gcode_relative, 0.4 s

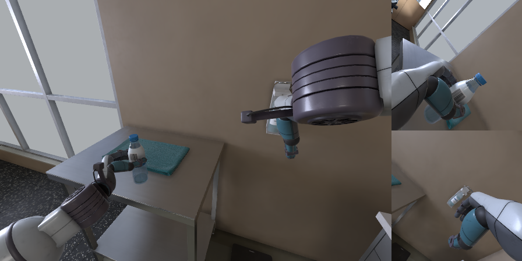R 640 -67 354, 35 -20 -92, 94 10 34, 56, tips 21 20 154, 30 97 154, 6 96 155. L 655 435 175, 93 -33 -18, -33 -94 3, 53, tips 22 -20 153, 30 -93 154, 6 -94 154. Camera 207 30 564, 85 30 -44, 33 -94 0

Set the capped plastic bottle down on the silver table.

T1 G91 G1 X0.0 Y-0.1 Z0.0 A0.0 B0.0 C0.0 S56.3
T2 G91 G1 X-4.3 Y80.5 Z-19.3 A-0.2 B0.0 C-0.9 S38.3
